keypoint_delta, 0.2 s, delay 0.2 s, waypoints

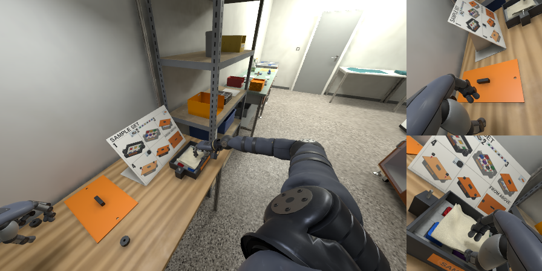R -23 578 577, -24 96 13, -84 -27 46, 22, tips 15 29 124, 23 65 125, 6 66 125, -10 40 65, -21 39 59. L -486 458 163, 0 100 0, -2 0 -100, 37, tips 15 -21 124, 24 -72 126, 6 -73 125, -10 -40 66, -21 -39 59. Base. Head -41 36. Camera 638, 0 59 81, 100 0 0

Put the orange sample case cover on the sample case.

R508466495504502498497499502t500500500i500501500m500500500r500500502l500500500 L499500500502500504501500495t500500500m500501500r500500500l500500500 B500500500
